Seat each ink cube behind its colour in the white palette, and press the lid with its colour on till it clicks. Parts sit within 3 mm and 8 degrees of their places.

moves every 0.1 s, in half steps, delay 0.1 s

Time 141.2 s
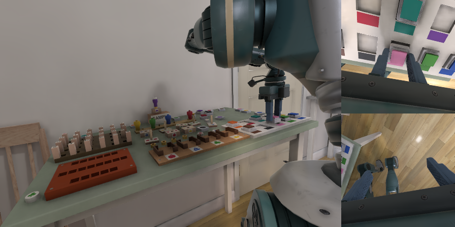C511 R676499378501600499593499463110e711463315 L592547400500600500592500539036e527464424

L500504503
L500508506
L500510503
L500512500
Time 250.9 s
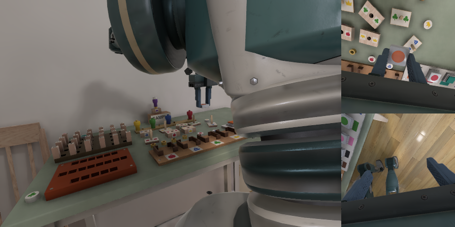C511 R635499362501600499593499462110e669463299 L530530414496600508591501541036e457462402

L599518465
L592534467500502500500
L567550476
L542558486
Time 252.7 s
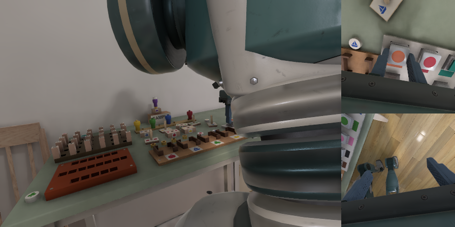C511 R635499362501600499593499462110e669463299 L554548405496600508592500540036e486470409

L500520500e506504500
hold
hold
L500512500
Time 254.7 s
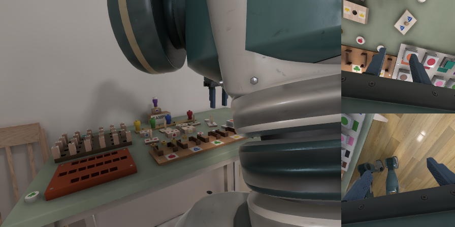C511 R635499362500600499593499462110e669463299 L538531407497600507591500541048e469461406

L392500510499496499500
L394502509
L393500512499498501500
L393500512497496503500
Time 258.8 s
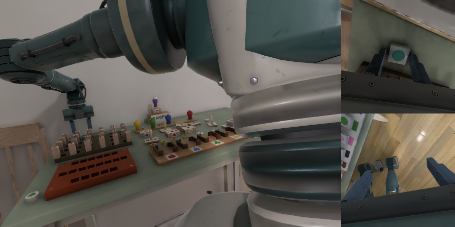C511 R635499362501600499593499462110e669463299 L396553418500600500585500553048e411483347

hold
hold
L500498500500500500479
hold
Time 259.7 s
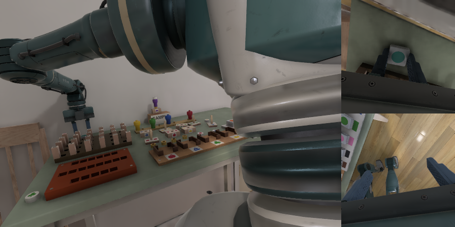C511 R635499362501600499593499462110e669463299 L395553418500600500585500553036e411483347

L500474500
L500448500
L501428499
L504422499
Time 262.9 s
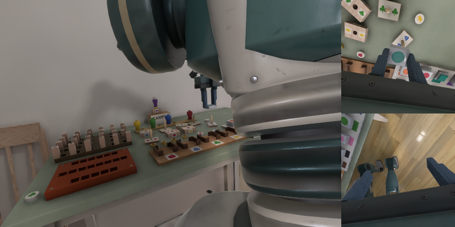C511 R635499362501600499593499462110e669463299 L537533418499600500590500543036e466462405

L606500500
L606500500500504497500e603504505
L606504500e603502497
L603514500501502499500e601514491
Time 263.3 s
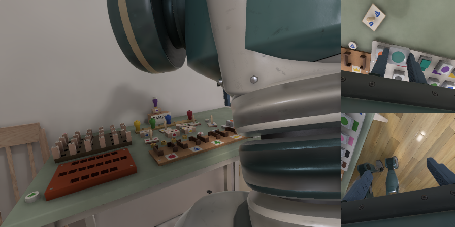C511 R635499362501600499593499462110e669463299 L561533418499600500591501541036e489463408

L598526499501502499500e597528487
L574542500501502499500e574532486
L547552500
L521544502
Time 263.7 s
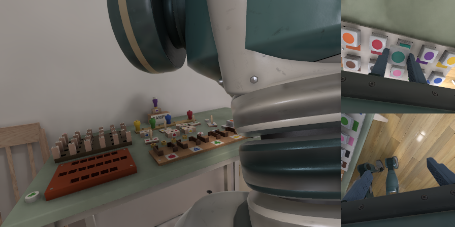C511 R635499362501600499593499462110e669463299 L581538418499600500592501540036e509468405

L507530502
L500514500
hold
hold
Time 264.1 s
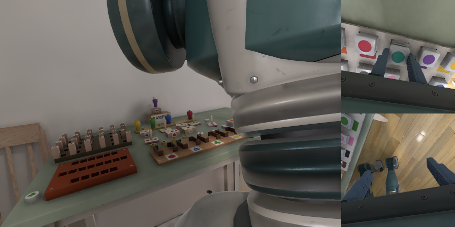C511 R635499362501600499593499463110e669463299 L584545418500600500592500540036e513472404

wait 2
L500504503
L500508506
L500512503
L500512500
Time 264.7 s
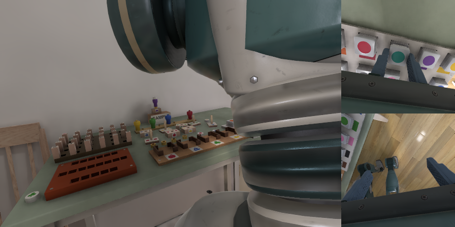C511 R635499362501600499593499462110e669463299 L584546418500600500592500540036e513473404

L500512500
L500512500
L500512500
L500516500
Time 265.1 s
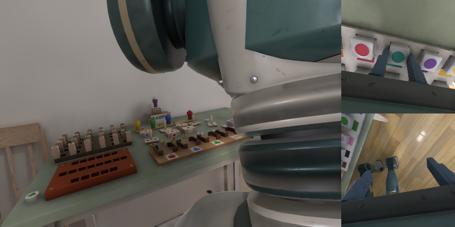C511 R635499362501600499593499462110e669463299 L584548418500600500592500540036e513474404

L500522500
L500524500
L500524500
hold
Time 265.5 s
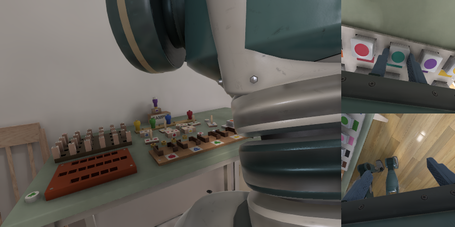C511 R634499362501600499593499463110e669463299 L584548418500600500592500540036e514474404

hold
L500514500
L500506500
L500502500
L500500500500502500512
hold
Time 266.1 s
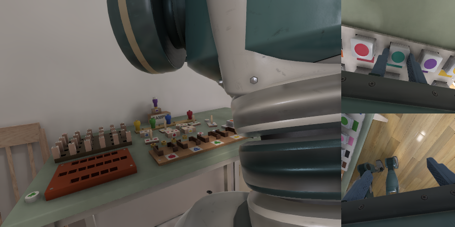C511 R635499362501600499593499462110e669463299 L584548418500600500592500540036e514474404

hold
hold
L500498500
L500490500
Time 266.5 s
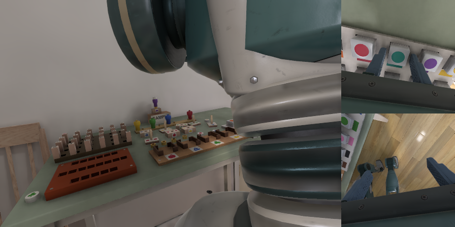C511 R635499362501600499593499462110e669463299 L584548418500600500592500539048e514474404

L499478501
L500460500
L500442500
L500424497
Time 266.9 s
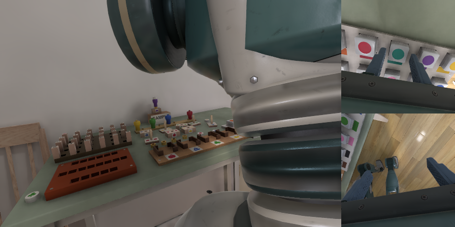C511 R635499362501600499593499463110e669463299 L584544419500600500592500539048e513471404

L503414492
L512422475
L519438455
L522462447
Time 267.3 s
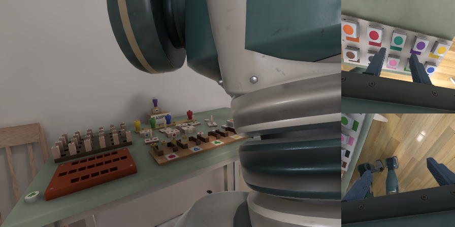C511 R635499362501600499593499463110e669463299 L585526416500600500592500539048e512463404

L520484451
L516498464
L511500479
L506500489499500499500
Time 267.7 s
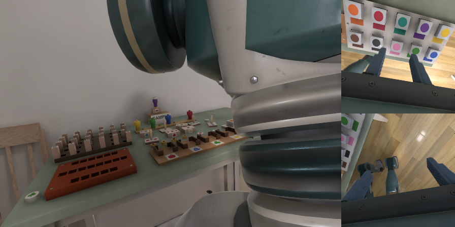C511 R635499362501600499593499462110e669463299 L589521406499600500592500539048e515459402

hold
hold
hold
hold
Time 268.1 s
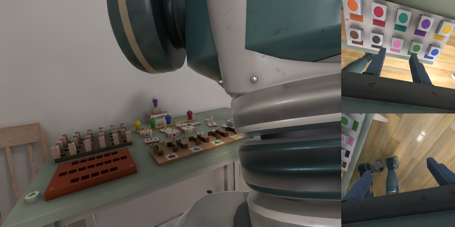C511 R635499362501600499593499462110e669463299 L590521405500600500592500539048e516459402

hold
hold
hold
hold
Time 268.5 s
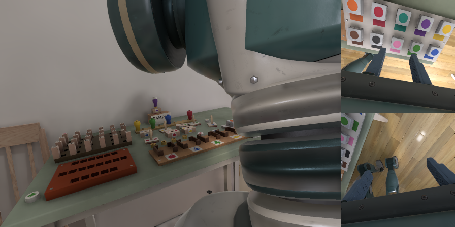C511 R635499362501600499593499462110e669463299 L590521405500600500592500539048e515459402

hold
hold
hold
hold
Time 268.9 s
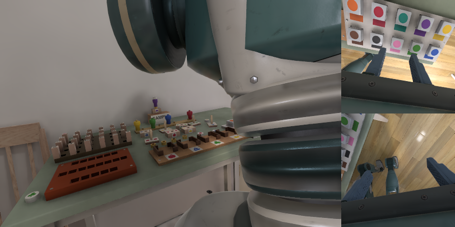C511 R635499362501600499593499462110e669463299 L590521405500600500592500539048e515459402

done
